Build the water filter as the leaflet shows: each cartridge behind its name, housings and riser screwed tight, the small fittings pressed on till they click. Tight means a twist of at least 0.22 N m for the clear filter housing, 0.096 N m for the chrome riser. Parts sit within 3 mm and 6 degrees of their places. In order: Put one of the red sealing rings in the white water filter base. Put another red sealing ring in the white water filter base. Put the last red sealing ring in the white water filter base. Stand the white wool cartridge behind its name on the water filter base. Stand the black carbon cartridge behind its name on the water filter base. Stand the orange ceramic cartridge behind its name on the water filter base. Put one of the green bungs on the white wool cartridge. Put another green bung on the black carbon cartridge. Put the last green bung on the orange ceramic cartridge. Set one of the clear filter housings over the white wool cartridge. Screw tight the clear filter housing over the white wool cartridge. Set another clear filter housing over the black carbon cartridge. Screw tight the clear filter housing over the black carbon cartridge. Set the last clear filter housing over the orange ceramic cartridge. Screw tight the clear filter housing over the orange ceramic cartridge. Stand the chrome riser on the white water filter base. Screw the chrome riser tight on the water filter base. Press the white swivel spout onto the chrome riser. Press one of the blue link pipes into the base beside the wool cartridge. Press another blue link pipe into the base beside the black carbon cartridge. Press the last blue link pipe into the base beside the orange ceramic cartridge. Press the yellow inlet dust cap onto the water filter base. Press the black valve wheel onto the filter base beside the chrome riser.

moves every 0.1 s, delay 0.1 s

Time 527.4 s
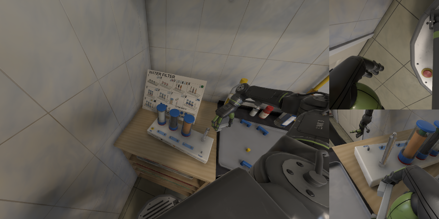C545 R581628347505596473401501484075t516505625i523595627m505595625r490541557l478541552e614557299 L438738205553561441570430489096t515512623i521394624m504394625r487393622l472396602e404620221 E475545

R470481509510512501500
R470480509512513501500m501470495r499501499
R469479509513514501500
R468479508512515500500
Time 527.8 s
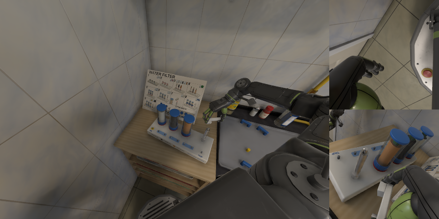C545 R568620351501599488400501503075t516505625i524595627m506595625r490542556l478542551e618555292 L438738204553561441570430489096t515512623i521394624m504394625r487393622l472396602e404620221 E475545

R467479508512515499500
R465479509512514498500
R464478510512514498500
R462476511512514498500
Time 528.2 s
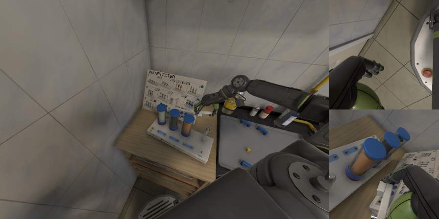C545 R554612356503600506403501525075t516505625i524595627m507595625r489543556l478542551e618555291 L438738205553561441570430489096t515512623i521394624m504394625r487393622l472396602e404620222 E475545

R460475511511514497500
R460476511510513496500
R466479510508510497500
R474484507506507498500e487494519
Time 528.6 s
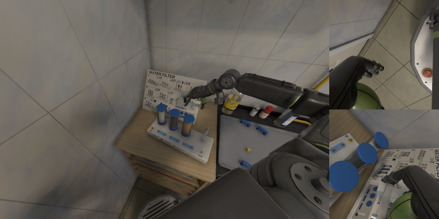C545 R539602362510597520410501543075t516505625i524595627m507595625r489543556l478542551e614554299 L438738205553561441570430489096t515512623i521394624m504394625r487393622l472396602e404620222 E475545

R485490503504504499500 Le500500500
Re497497504 Le499501500
hold
hold
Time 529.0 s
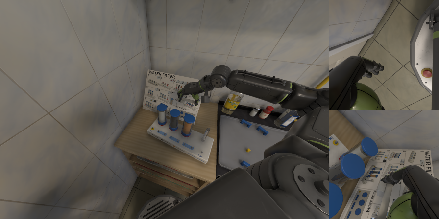C545 R534599364512596524412500548075t516505625i524595627m507595625r489543556l478542551e612553302 L438738205553561441570429489096t515512623i521394624m504394625r487393622l472396602e404620221 E475545

hold
hold
hold
B499500497
B498501488
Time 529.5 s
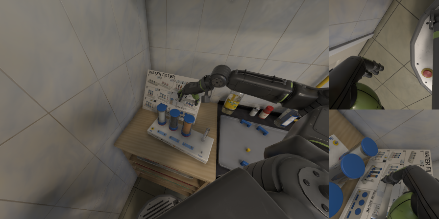C545 R534599364512596523412500547075t516505625i524595627m507595625r489543556l478542551e612553302 L438738205553561441570430489096t515512623i521394624m504394625r487393622l472396602e404620222 E475545

B496502475
B494504462
R500498498 B492505451
B491505442
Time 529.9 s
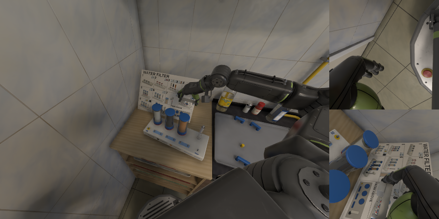C545 R534599364512596523412500547075t516505625i524595627m507595625r489543556l478542551e614553298 L438738204553561441570430489096t515512623i521394624m504394625r487393622l472396602e404620222 E475545

B489506434
B488507427
B488507424
B488507423
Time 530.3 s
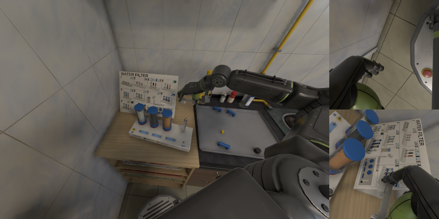C545 R534599364512596523412500547075t516505625i524595627m507595625r489543556l478542551e612553302 L438738204553561441570430489096t515512623i521394624m504394625r487393622l472396602e404620221 E475545

B488508425
B489507428
B490506434
B491505442
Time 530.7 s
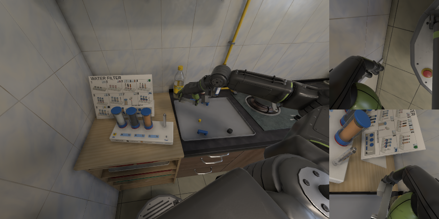C545 R534599364512596524412499547075t516505625i524595627m507595625r489543556l478542551e612553302 L438738205553561441570430489096t515512623i521394624m504394625r487393622l472396602e404620222 E475545

B492505452
B494504463
B496502476
B498501489
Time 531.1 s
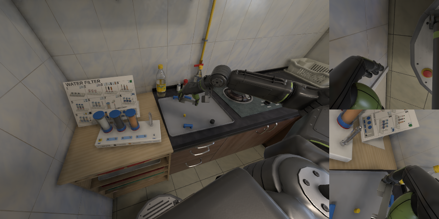C545 R534599364512596524412499547075t516505625i524595627m507595625r489543556l478542551e612553302 L438738205553561441570430489096t515512623i521394624m504394625r487393622l472396602e404620222 E475545

hold
hold
hold
hold
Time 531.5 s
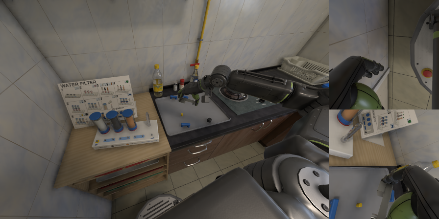C545 R534599364512596524412500547075t516505625i524595627m507595625r489543556l478542551e612553302 L438738205553561441570429489096t515512623i521394624m504394625r487393622l472396602e404620221 E475545

hold
R497499498502503499500
R494499497504506497500
R485499494506508495500
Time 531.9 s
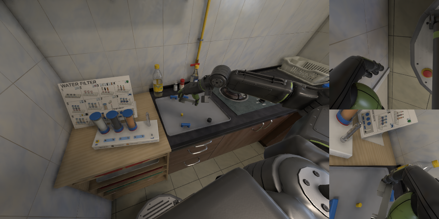C545 R533599364514596525413500550075t516505625i524595627m507595625r489543556l478542551e611553303 L438738205553561441570430489096t515512623i521394624m504394625r487393622l472396602e404620222 E475545

R475499492508510495500
R464499490509512494500
R458498488509513493500
R457498488508512493500
